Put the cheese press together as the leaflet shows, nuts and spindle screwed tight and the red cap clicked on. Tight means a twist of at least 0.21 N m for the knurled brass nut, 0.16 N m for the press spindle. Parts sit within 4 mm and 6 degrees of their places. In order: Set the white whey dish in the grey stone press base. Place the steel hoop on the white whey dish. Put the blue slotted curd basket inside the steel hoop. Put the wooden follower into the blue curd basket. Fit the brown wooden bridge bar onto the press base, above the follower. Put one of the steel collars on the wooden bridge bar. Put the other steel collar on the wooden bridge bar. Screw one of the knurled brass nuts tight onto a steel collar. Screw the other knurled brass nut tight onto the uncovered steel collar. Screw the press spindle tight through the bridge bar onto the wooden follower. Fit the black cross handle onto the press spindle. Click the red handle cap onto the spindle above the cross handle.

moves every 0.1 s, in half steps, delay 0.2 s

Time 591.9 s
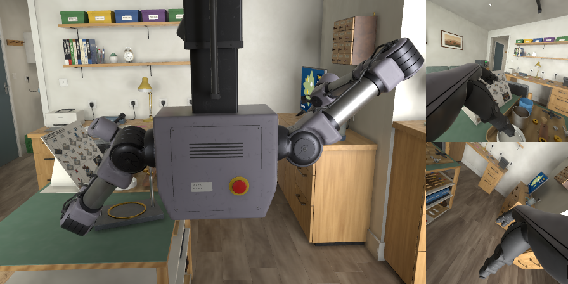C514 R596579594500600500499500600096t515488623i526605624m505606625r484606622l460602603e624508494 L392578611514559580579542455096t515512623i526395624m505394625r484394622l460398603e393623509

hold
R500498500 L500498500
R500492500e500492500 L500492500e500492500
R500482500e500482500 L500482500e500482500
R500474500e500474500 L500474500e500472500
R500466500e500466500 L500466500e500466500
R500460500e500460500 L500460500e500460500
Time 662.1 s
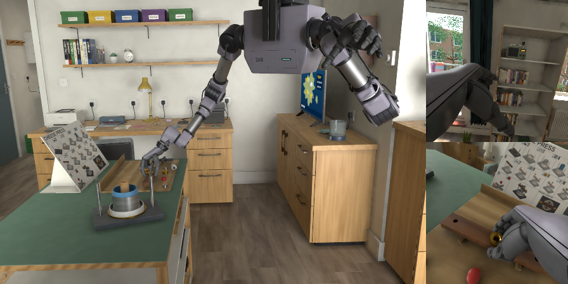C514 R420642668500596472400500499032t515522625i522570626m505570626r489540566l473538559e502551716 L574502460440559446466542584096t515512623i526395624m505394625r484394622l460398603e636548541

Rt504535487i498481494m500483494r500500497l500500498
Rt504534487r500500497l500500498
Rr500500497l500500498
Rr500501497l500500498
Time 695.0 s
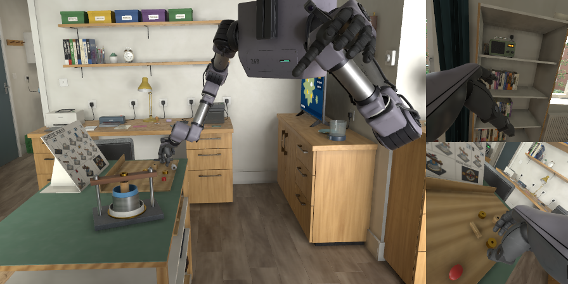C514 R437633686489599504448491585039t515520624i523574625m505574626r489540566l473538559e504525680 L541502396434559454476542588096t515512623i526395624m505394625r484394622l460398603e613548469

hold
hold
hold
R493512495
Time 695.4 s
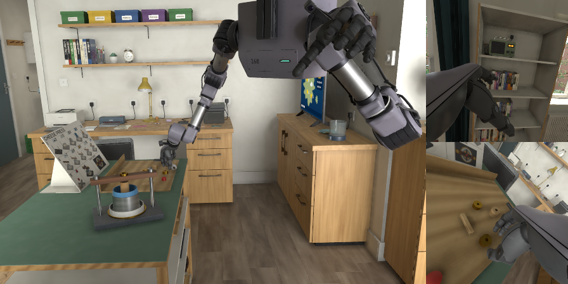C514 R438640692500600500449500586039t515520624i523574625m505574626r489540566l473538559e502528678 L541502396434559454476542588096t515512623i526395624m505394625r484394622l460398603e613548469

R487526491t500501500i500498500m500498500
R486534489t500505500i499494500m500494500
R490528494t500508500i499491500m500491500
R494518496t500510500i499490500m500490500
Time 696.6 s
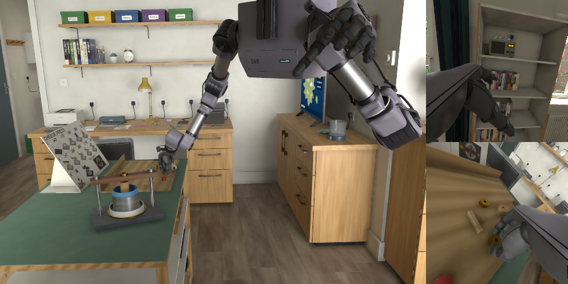C514 R435646690500600500449500586021t515528624i522564625m505565625r489540563l473538557e503537672 L541502396434559454476542588096t515512623i526395624m505394625r484394622l460398603e613548469

R497478490505494502500t503524492i499488497r500501497l500500498
R495460480510488506500r500501497l500501498
R486456458517482512500
R477460435520476514500t503528490i499486495m500485494r500501498l500501498
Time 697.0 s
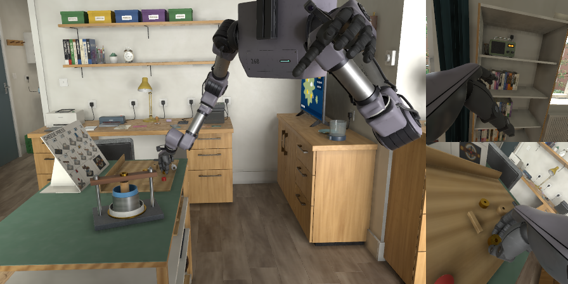C514 R435644689499600502448498585022t515528624i522564625m505565625r489540559l473538554e503536673 L541502396434559454476542588096t515512623i526395624m505394625r484394622l460398603e613548469

R472464416521472516500t504531488i499484494m500484493
R469464415520468517500t504534486i499482494m500482492r500501499l500501498
R468464407516466519500r500501499
R464464404513466518500
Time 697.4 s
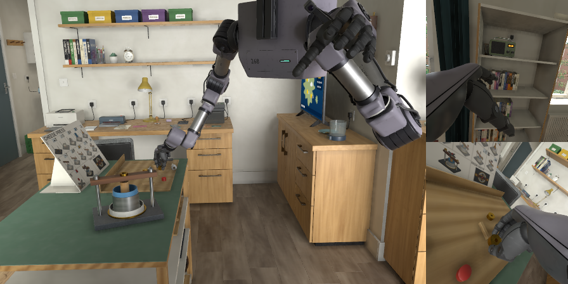C514 R431636678489598514437482575021t515528624i522564625m505565625r488542556l473539552e505535674 L541502396434559454476542588096t515512623i526395624m505394625r484394622l460398603e613548469

R465464401512466514500
R463462402508464512500
R462460400504464509500
R460460400504462507500
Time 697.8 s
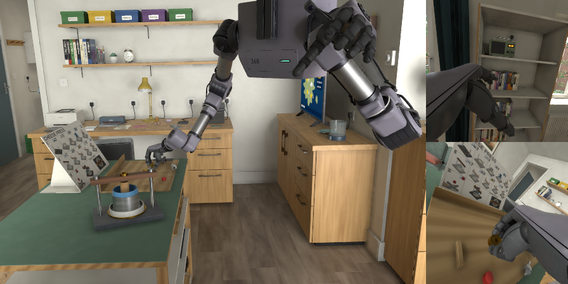C514 R423628659473594519424467556021t514528624i522564625m505564625r488543556l472540551e508540671 L541502396434559454476542588096t515512623i526395624m505394625r484394622l460398603e613548469

R460460400501462506500
R461460401499462503500
R458460400498462501500
R458460400500462500500
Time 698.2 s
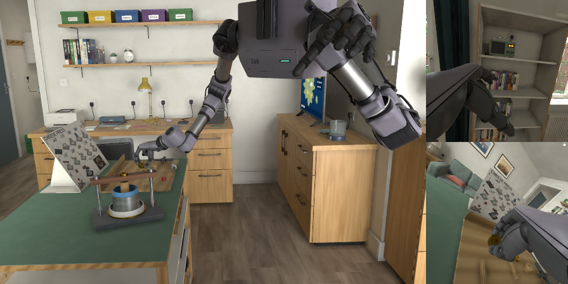C514 R415620639464592514414461534021t514528624i522564625m505564625r488543556l472540551e507542669 L541502396434559454476542587096t515512623i526395624m505394625r484394622l460398603e613548469

R461460401499464498500
R460460400498464496500
R458460400499464494500
R459462402499464489500
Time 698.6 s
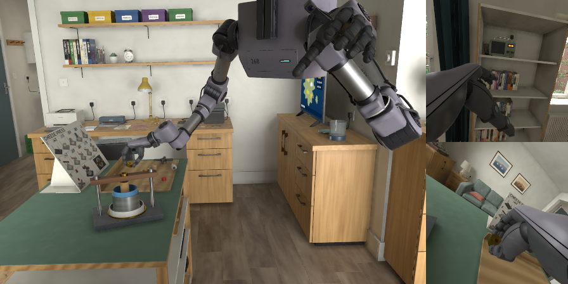C514 R407612618462592505408462510021t514528624i522564625m505564625r488543556l472540551e501544666 L541502396434559454476542587096t515512623i526395624m505394625r484394622l460398603e613548469

R456460401500464487500
R457460403503464483500
R459464407506466479500
R460466408507466479500t506534486
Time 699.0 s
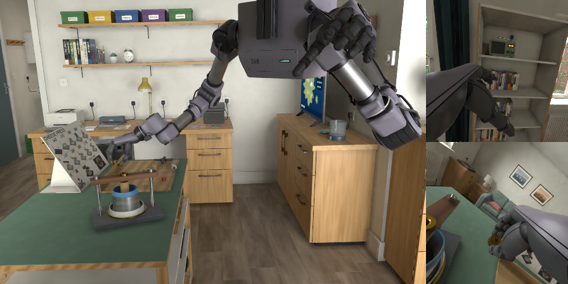C514 R399604597468595495406468487021t514528624i522564625m505564625r488543556l472540551e493548660 L541502396434559454476542587096t515512623i526395624m505394625r484394622l460398603e613548469

R461470412508468476500
R463476420510470475500
R469494433511474477500
R481512452512478479500
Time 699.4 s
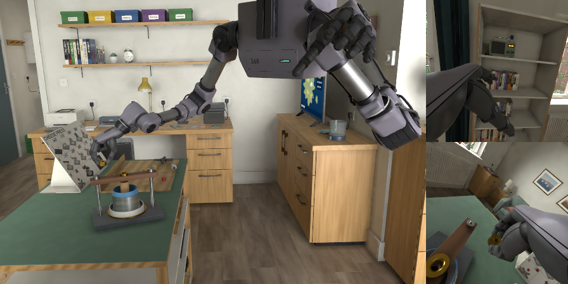C514 R391598579484599494408483464021t515528624i522564625m505564625r488543556l472540551e482553646 L541502396434559453476542587096t515512623i526395624m505394625r484394622l460398603e613548469

R492516475507486488500
R496504491
hold
hold
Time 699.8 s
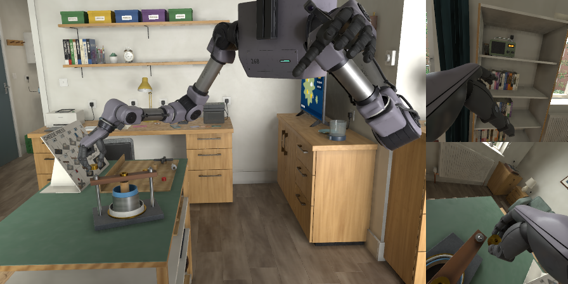C514 R387598568499600499414498449021t515528624i522564625m505564625r488543556l472540551e474556630 L541502396434559453476542587096t515512623i526395624m505394625r484394622l460398603e613548469

R506504486497500499500
R514508473496500497500
R518510469495500498500
R515508475495502498500
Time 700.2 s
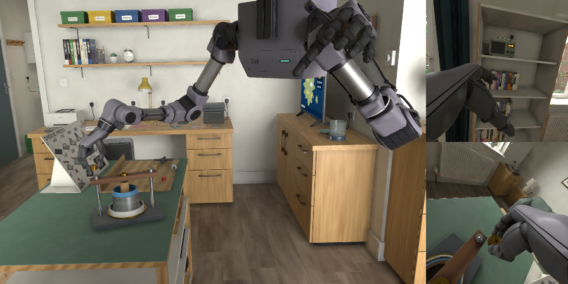C514 R388599566499600498414499449021t515528624i522564625m505564625r488543556l472540551e475558628 L541502396434559454476542588096t515512623i526395624m505394625r484394622l460398603e613548469

R508508485
R503508492
R501508497
R501508502
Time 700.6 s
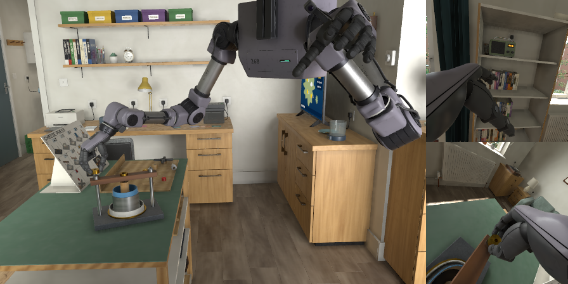C514 R391601562500600496414498449021t515528624i522564625m505564625r488543556l472540551e477560625 L541502396434559454476542588096t515512623i526395624m505394625r484394622l460398603e613548469

Rt504535485i499484494m500484493
hold
hold
R498502501500544500500
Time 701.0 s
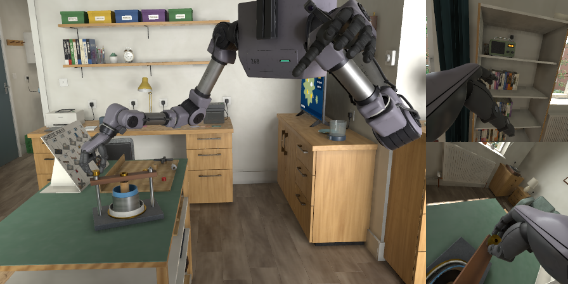C514 R391601561500600496414498449021t516527624i522563625m505564625r488543556l472540551e477560625 L541502396434559454476542588096t515512623i526395624m505394625r484394622l460398603e613548469

R498502501502590499500
R498502501500616500500
R498502501501620502500t503534485
R498500501503622501500
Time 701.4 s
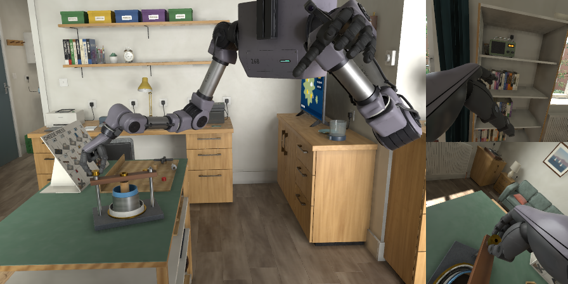C514 R391601561499600496401499485021t515527624i522563625m505564625r488543556l472540551e480563618 L541502396434559454476542587096t515512623i526395624m505394625r484394622l460398603e613548469

R498500501503618501500
R499500503503616501500
R501498502502620499500
R501498502502618499500
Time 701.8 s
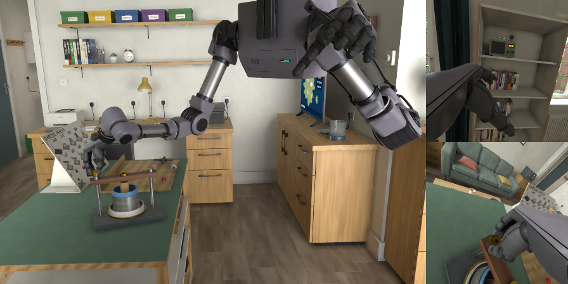C514 R390602562496600497423499564021t514527624i522563625m505564625r488543556l472540551e481564595 L541502396434559453476542587096t515512623i526395624m505394625r484394622l460398603e613548469

R501498502502618499500
R501496502502606499500
R501496502502600499500
R503496501502576499500
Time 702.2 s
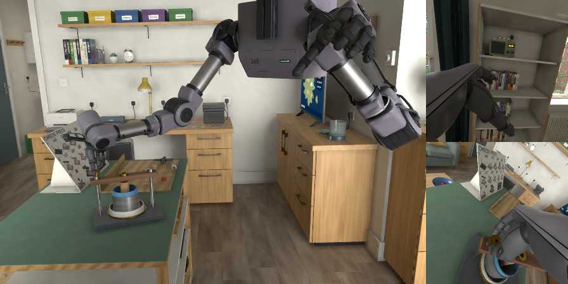C514 R390602562496600501494499600021t514527624i522563625m505564625r488543556l472540551e468552576 L541502396434559454476542587096t515512623i526395624m505394625r484394622l460398603e613548469

R503496501500540500500
hold
R503496501499500498500
R500496500
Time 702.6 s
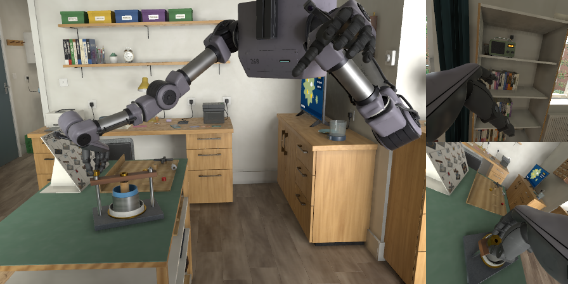C514 R390601562497600503537498593021t514527624i522563625m505564625r488543556l472540551e456535566 L541502396434559454476542588096t515512623i526395624m505394625r484394622l460398603e613548469

hold
hold
hold
R499500498496498497500t502518495i499492498m500492497
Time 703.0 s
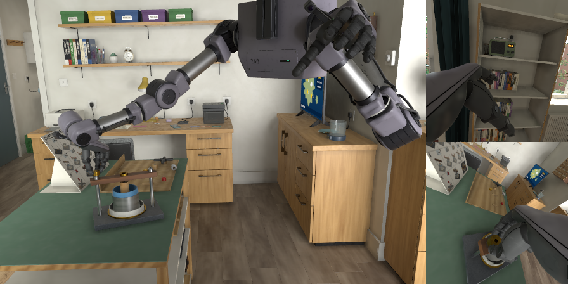C514 R390601562497600503537498593021t514527624i522563625m505564625r488543556l472540551e455534566 L541502396434559454476542588096t515512623i526395624m505394625r484394622l460398603e613548469

R498502496493496495500t500501500i500499500m500499500
R498502496496494495500t500499500i500501500m500501500
R498504496497488499500
R500504496497460499500t500499499i500500499m500500499
R501504497499430498500i500500499m500500499
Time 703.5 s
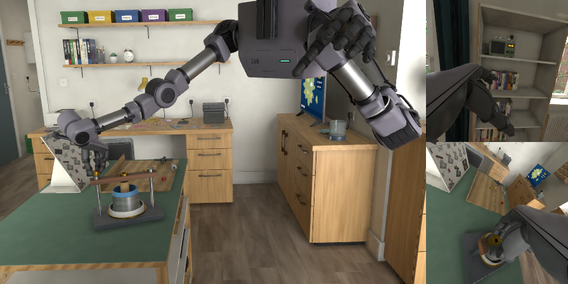C514 R390601562500600500535500594024t514526624i522565626m505566626r488543556l472540551e455533566 L541502396434559454476542588096t515512623i526395624m505394625r484394622l460398603e613548469

R503502496500408500500t500495500i500503499m500503499
R503502496498396501500i501505500m500505500r500498505l500499504
R504502498500384500500t501498501i500505500m500504500r500497506
R504502500501382502500i500502501m500502500r500498508l500499505
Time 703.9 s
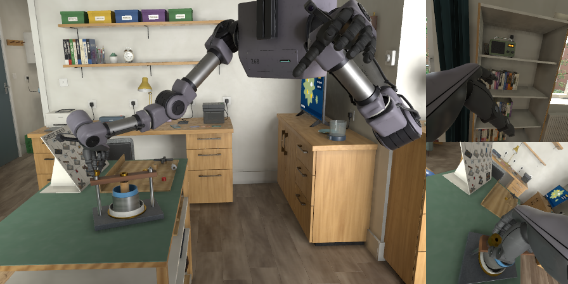C514 R390602561501600500486501599031t514523624i522569625m505570625r488543556l472540551e468551576 L541502396434559454476542588096t515512623i526395624m505394625r484394622l460398603e613548469

R504500503501380502500m500499500l500499505
R504500505501382502500i500499500m500499500r500500504
R504498503500380500500m500499500
R504498503498382501500l500500501
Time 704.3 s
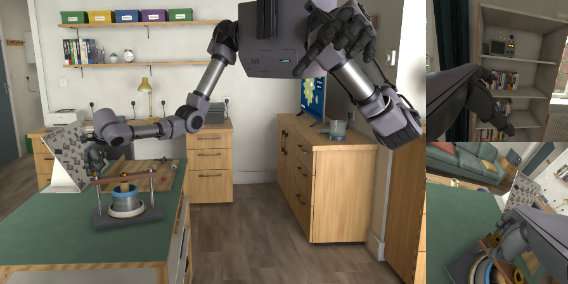C514 R391602561501600500425501567035t515522624i523572626m505572625r489540564l473538557e478562588 L541502396434559454476542588096t515512623i526395624m505394625r484394622l460398603e613547468

R504498503498382501500
R504498503498384501500
R502498504498380501500
R503498505498380501500
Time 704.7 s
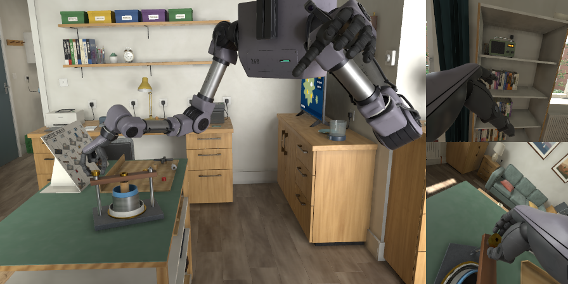C514 R391602562501600501400501491034t515522624i523571625m505571625r489540566l473538559e481565610 L541502396434559454476542588096t515512623i526395624m505394625r484394622l460398603e613547468

R503498505497382499500
R502496504497382499500
R497496504497382499500t500503500i500497500m500497500
R497498504497382499500t500505500i500495500m500495500
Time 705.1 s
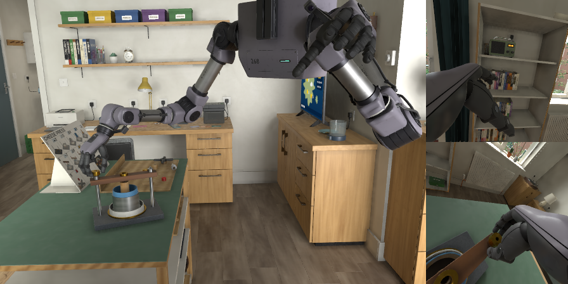C514 R392603562500600502439502421034t515522624i523571625m505571625r489540566l473538559e472556628 L541502396434559454476542588096t515512623i526395624m505394625r484394622l460398603e613548469

R500496500497402499500t500505500i500495500m500495500
R502496499497438499500t500505500i500499500m500499500
R503500501499476498500t500504500m500501500
Rt500505499i500496499m500496499
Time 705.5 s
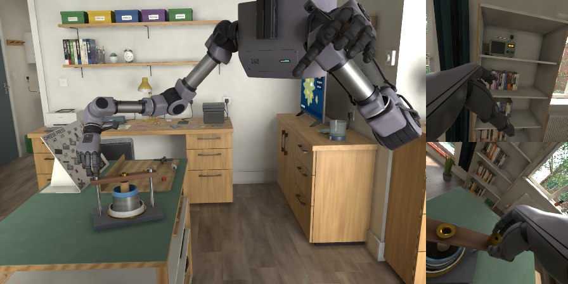C514 R391602562500600500511500401026t515526624i522568626m505568626r489540566l473538559e458547620 L541502396434559454476542587096t515512623i526395624m505394625r484394622l460398603e613548469

R500502500500522500500t501517495i499488497m500488496r500500498l500500498
R502502499503566501500t503528489i499482495m500483493r500500497
R503502501501602502500t504533486i499482494m500482492r500500497l500500498
R502500499499616503500r500500497l500500498
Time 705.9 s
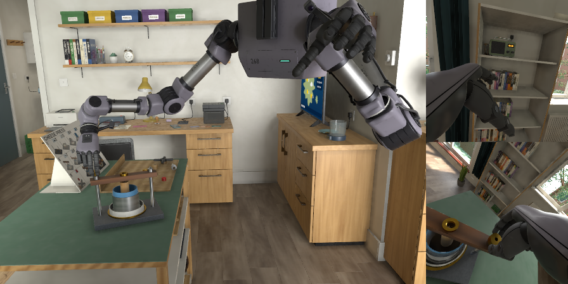C514 R391602562500600500517500401023t515528624i522567625m505567626r489540565l473538559e457547619 L541502396434559454476542588096t515512623i526395624m505394625r484394622l460398603e613548469

R502500499499618503500r500500497l500500498
R501500497498616501500r500500497l500500498
R500500496499618503500t504530487m500483493r500500497l500500498
R500500496501618502500
